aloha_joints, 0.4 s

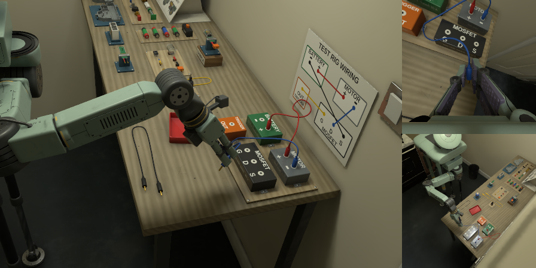R joints 97 99 -73 100 -84 71 -15, 702 -365 118, 57 -5 -82, 29 -92 26, 10. Torso joints 615. Base. Camera 357 -1057 811, 28 72 -64, 95 -29 9
[1.698, 1.724, -1.270, 1.752, -1.474, 1.234, -0.270, 0.09, 0.615, 0.000, 0.000, 0.000]

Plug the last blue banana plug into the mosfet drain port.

[1.775, 1.495, -1.252, 1.920, -1.715, 0.849, -0.001, 0.00, 0.615, 0.000, 0.000, 0.000]
